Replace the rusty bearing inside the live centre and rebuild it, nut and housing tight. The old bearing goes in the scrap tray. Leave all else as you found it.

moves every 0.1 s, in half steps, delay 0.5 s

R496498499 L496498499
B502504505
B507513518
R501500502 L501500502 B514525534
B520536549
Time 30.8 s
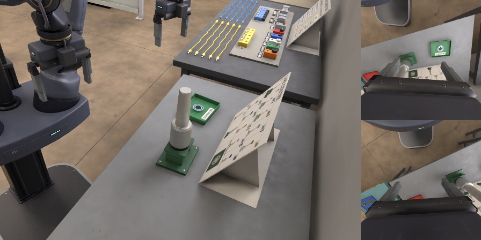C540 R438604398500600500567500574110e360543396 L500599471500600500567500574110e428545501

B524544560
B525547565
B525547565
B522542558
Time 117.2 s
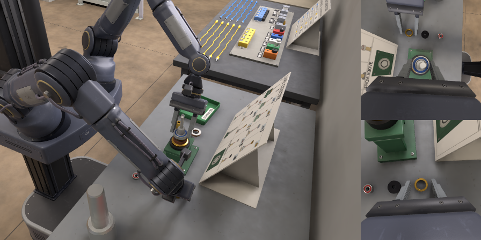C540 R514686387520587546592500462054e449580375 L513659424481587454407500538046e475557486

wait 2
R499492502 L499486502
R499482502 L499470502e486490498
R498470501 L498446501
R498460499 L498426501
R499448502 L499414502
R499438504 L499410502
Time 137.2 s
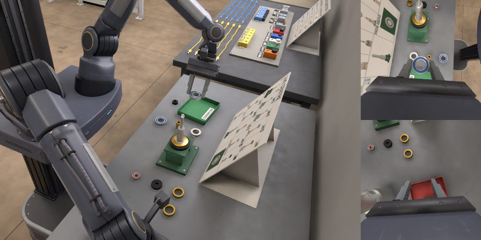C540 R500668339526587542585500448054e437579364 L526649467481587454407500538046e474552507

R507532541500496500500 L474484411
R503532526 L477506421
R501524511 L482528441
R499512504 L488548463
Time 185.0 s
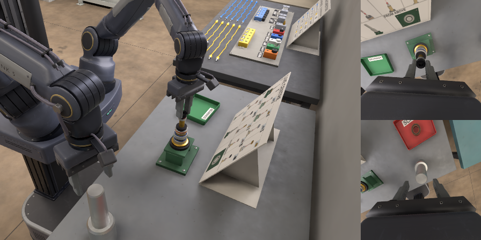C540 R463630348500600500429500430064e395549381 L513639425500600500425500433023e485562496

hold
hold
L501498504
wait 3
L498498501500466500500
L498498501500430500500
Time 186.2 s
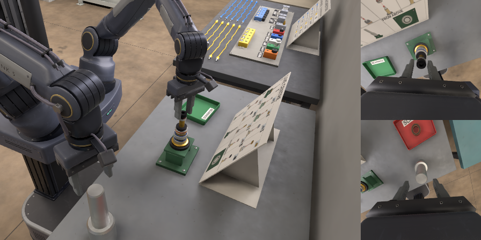C540 R463630348500600500429500430064e395549381 L514640425500600500425500434035e486562496

L497498503501392498500
L499500504501392498500
L499500502500390500500
L499498502500390500500
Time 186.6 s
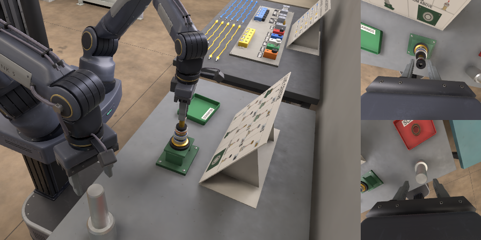C540 R463630348500600500429500430064e395549381 L514640425500600500489500401035e482560494

L499498502500390500500
L498498501500388500500
L498498501500392500500
L499498502500392500500
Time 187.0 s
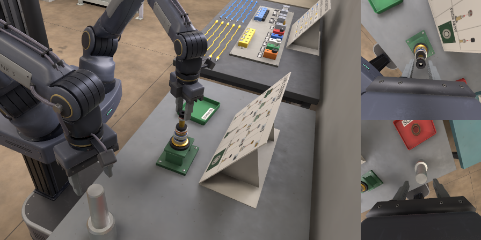C540 R463630348500600500429500430064e395549381 L513640425500600500564500424035e477557490

L499500504500390500500
L499500504500390500500
L498498501500390500500e472498475
L499498502501390498500
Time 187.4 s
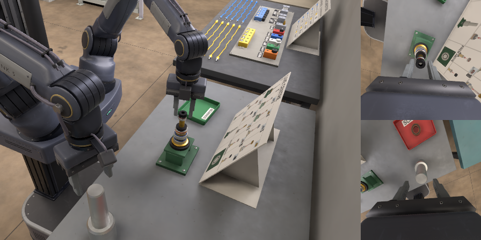C540 R463630348500600500429500430064e395549381 L513639425500600500600500497035e472555487

L499498502501390498500
L499498504500392500500
L499498504498388499500
L498498501498390499500
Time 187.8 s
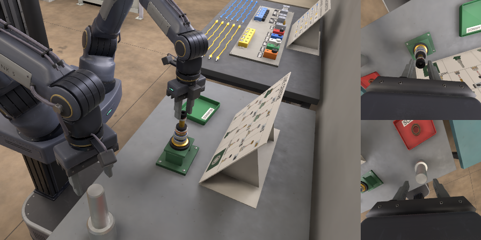C540 R463630348500600500429500430064e395549381 L514640425500600500570500571035e468554483

L498500501500392500500
L499498502500392500500
L499498504500390500500
L499498504500388500500e472510467
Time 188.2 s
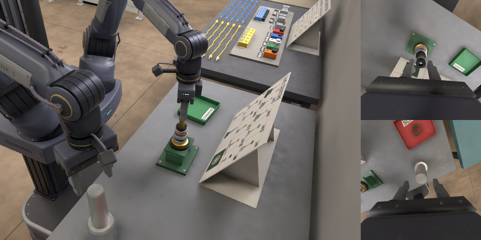C540 R463630348500600500429500430064e395549381 L514639425500600500493500600035e462554477

L499498502500392500500
L499500502500392500500
L499500504500390500500
L499498504501394498500
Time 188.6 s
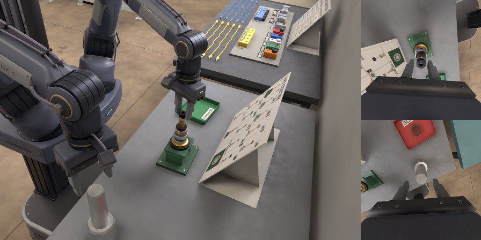C540 R463630348500600500429500430064e395549381 L514639425500600500422500563035e457555472

L499498502501404498500
L498498501500420500500
L499498502498452499500
L499500504
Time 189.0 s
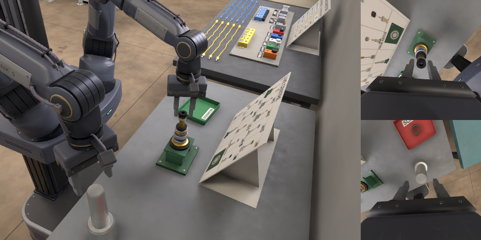C540 R463630348500600500429500430064e395549381 L514639425500600500401500484035e451557466

L499500504500498500500
L499498502500500500465
hold
hold
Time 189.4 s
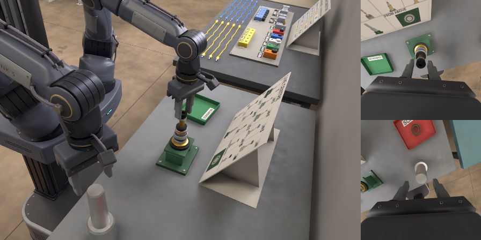C540 R463630348500600500429500430064e395549381 L513639425500600500429500430035e446560460

hold
hold
hold
L499500504500534500500
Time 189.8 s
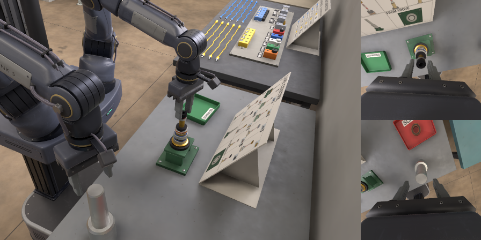C540 R463630348500600500429500430064e395549381 L513639425500600500434500425033e446560460

L499500504500572500500
L499500504500594500500
L499500504500604500500
L499500504500608500500e521490523
L501500504500608500500
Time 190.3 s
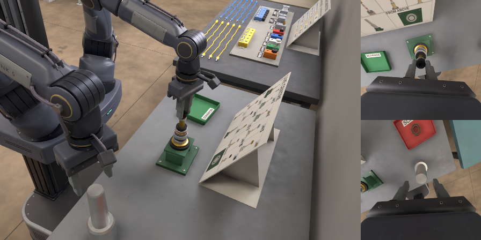C540 R463630348500600500429500430064e395549381 L513639425500600500432500427024e446560460

L501500504500610500500
L501500504500610500500
L501500504500608500500
L501500504500608500500
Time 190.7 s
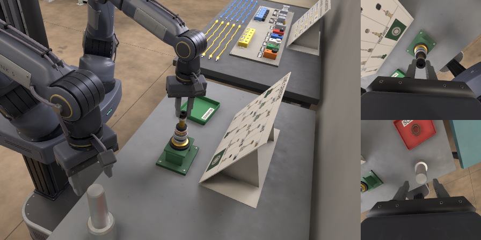C540 R463630348500600500429500430064e395549381 L513639425500600500400500490024e450557465

L501500504500610500500
L501500502500608500500
L501500502500610500500
L501500502500610500500
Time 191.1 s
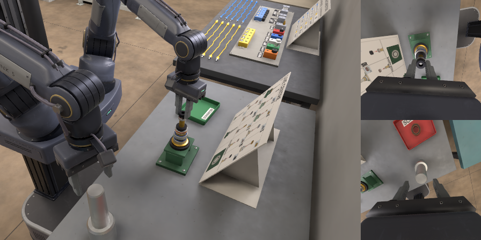C540 R463630348500600500429500430064e395549381 L513639425500600500420500560024e455555471

L501500502500608500500
L501500502500608500500
L501500502500608500500e520504516
L501500502498610499500
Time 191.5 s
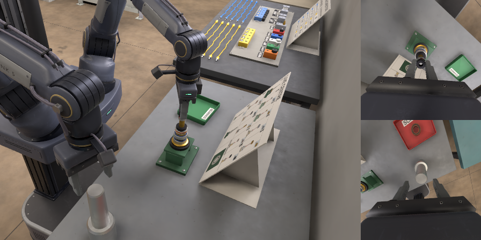C540 R463630348500600500429500430064e395549381 L513639425500600500500500600024e461554477

L502500501498610499500
L502500501500610500500
L500500500500608500500
L500500500498610499500
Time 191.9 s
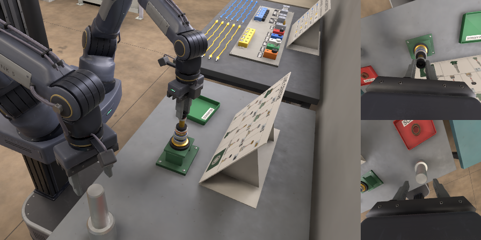C540 R463630348500600500429500430064e395549381 L513639425500600500566500575024e467554482

L500500500498610499500
L499500502500610500500
L499500502500608500500
L499500502500610500500
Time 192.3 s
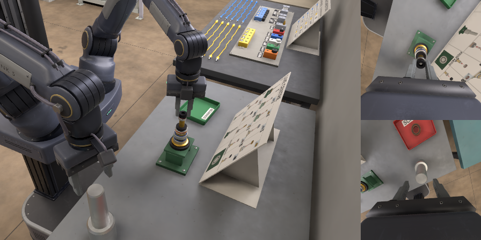C540 R463630348500600500429500430064e395549381 L513639425500600501600500492024e471555486

L499500502500608500500e518510509
L499500502500610500500
L499500502500612500500
L499500502500606500500
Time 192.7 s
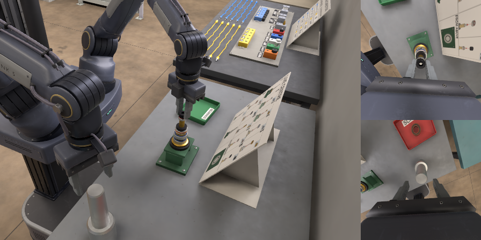C540 R463630348500600500429500430064e395549381 L513640425500600500561500420024e476557490

L499500504500598500500
L499500504500582500511
L499500504500550500500
L499500504500516500500
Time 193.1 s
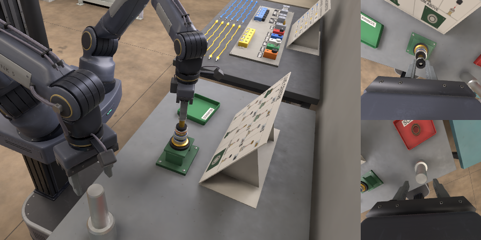C540 R463630348500600500429500430064e395549381 L514640425500600500482500402024e481559493

hold
L498498501
hold
hold
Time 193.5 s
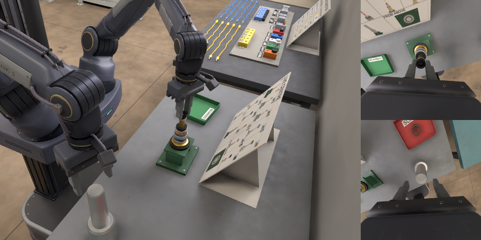C540 R463630348500600500429500430064e395549381 L513640425500600500425500434024e485561496

L499498502500466500500
L499498502500428500500
L498498501500406500500
L498498501500396500500
L499498502500392500500
L499498502500392500500
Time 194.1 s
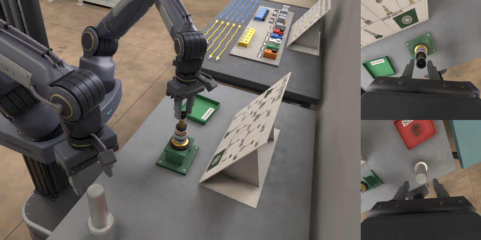C540 R463630348500600500429500430064e395549381 L514640425500600500425500434035e485562496

L499498502500392500500
L497500503500392500500
L497500503500388500500e473488480
L499498502500390500500
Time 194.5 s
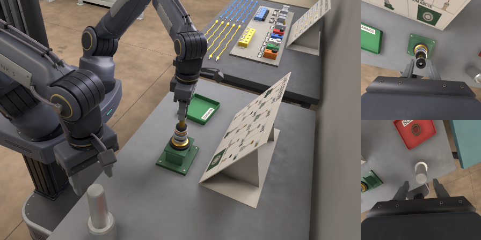C540 R463630348500600500429500430064e395549381 L513640425500600500478500402035e482560494

L499498502500390500500
L499500502500390500500
L499500502500390500500
L498498501500390500500
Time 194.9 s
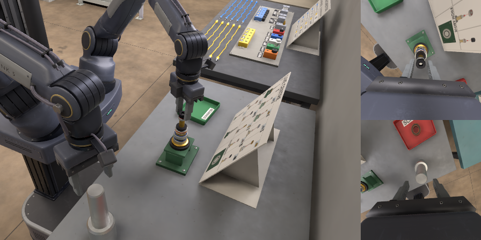C540 R463630348500600500429500430064e395549381 L513640425500600500565500424035e478557491

L497498503500392500500
L499498504500390500500
L499498502500392500500
L499498502500390500500
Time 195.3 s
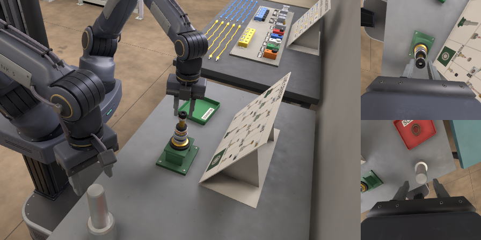C540 R463630348500600500429500430064e395549381 L514640425500600500600500497035e472555487

L498498501500390500500
L499500502500392500500
L499500502500390500500e471502469
L499498504500388500500
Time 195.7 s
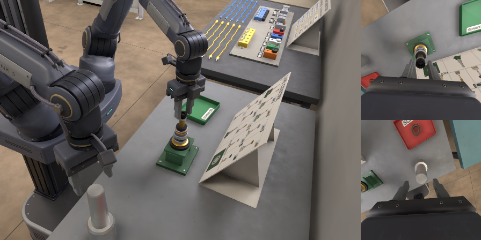C540 R463630348500600500429500430064e395549381 L514640425500600500570500571035e467554483

L497498503500390500500
L499500504500392500500
L499500502500390500500
L499498502500390500500
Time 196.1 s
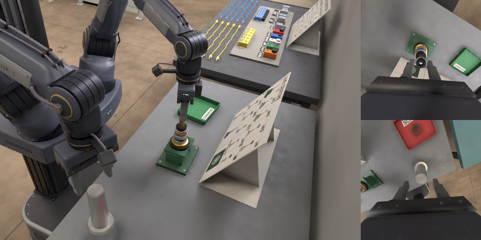C540 R463630348500600500429500430064e395549381 L514640425500600500494500600035e462554478

L499498502501392498500
L498498501501390498500
L497498503500392500500
L499500504498394499500
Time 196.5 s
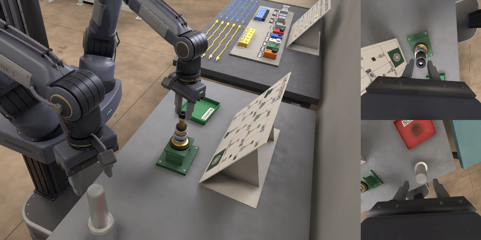C540 R463630348500600500429500430064e395549381 L513640425500600500422500562035e456555472

L501500502500400500500
L499498502500420500500e481518472
L499498504500454500500
hold
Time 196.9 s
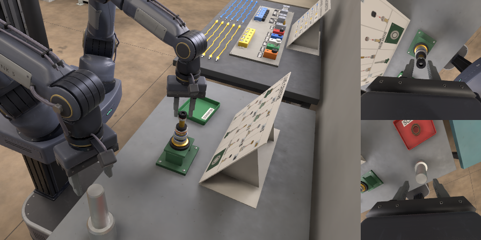C540 R463630348500600500429500430064e395549381 L513640425500600500401500485035e451557466

hold
L499500502500500500465
hold
hold
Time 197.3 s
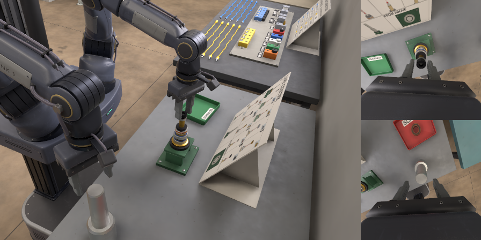C540 R463630348500600500429500430064e395549381 L514640425500600500432500427035e447560460

hold
L499498504
hold
hold
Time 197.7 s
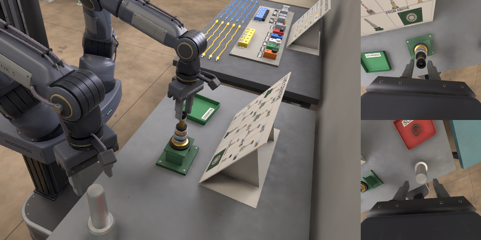C540 R463630348500600500429500430064e395549381 L514640425500600500434500425034e446560459

hold
L499498504500534500500
L499498504500572500500
L499498504500594500500
L499498504500604500500
L499498504500610500500
L501498504500608500500
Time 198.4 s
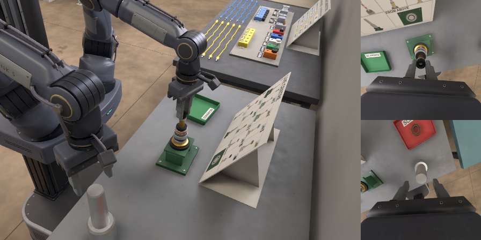C540 R463630348500600500429500430064e395549381 L513640425500600500432500427024e446560459

L501498504500608500500
L501498504498610499500
L501498504498612499500
L501498504500610500500
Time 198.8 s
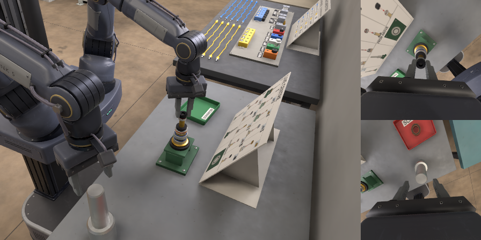C540 R463630348500600500429500430064e395549381 L513640425500600500402500481024e450557465

L501498504500608500500
L501498502500608500500e522500519
L501498502500608500500
L501498502500610500500
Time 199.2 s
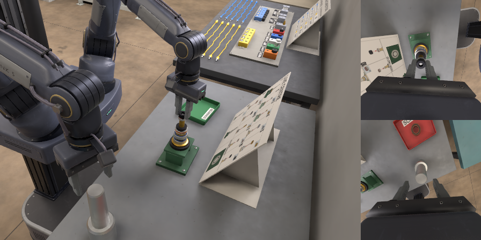C540 R463630348500600500429500430064e395549381 L513640425500600500419500559024e456555471

L501498502500608500500
L501498502500608500500
L501498502500608500500
L501498502500612500500
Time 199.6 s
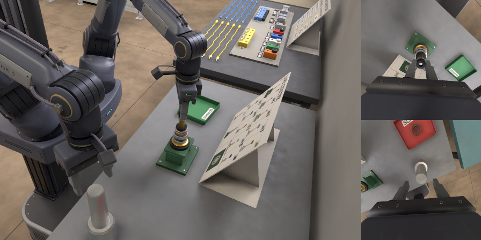C540 R463630348500600500429500430064e395549381 L513640425500600500489500599024e461554477

L502498501498610499500
L502498501498610499500
L500498500500608500500
L500498500500608500500
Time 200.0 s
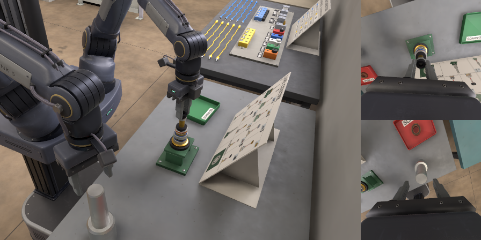C540 R463630348500600500429500430064e395549381 L513640425500600500573500568024e466554482

L500498500500610500500e519508514
L500498500500612500500
L499498502500608500500
L499498502499610502500
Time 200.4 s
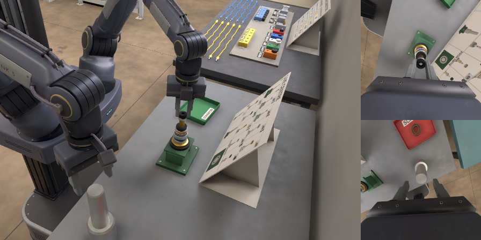C540 R463630348500600500429500430064e395549381 L513640425500600500600500501024e472555486

L499498502499610502500
L498498501500608500500
L498498501500610500500
L499498502500610500500
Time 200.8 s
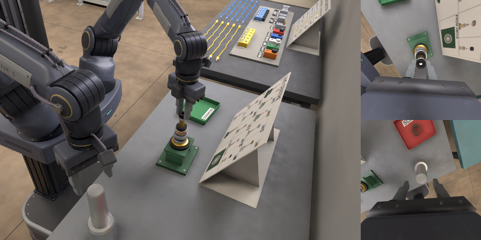C540 R463630348500600500429500430064e395549381 L513640425500600500561500421024e476557490

L499498504500600500500
L499498504500582500511
L499498504500550500500
hold
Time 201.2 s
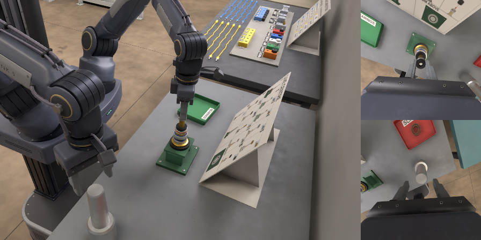C540 R463630348500600500429500430064e395549381 L514640425500600500483500401024e481559493

hold
hold
hold
hold
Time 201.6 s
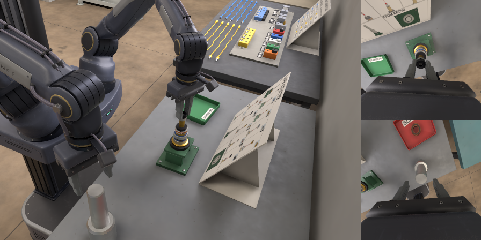C540 R463630348500600500429500430064e395549381 L513640425500600500425500434024e486562496

hold
L498500501500472500500
L498500501500442500500
L498498501500416500500e479486486
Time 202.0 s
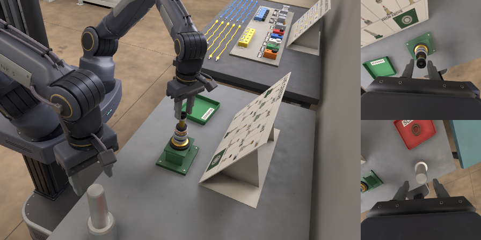C540 R463630348500600500429500430064e395549381 L514640425500600500423500436035e486562496

L499498502500398500500
L499498502500390500500
L499498502500388500500
L499498502500390500500
L498498501500392500500
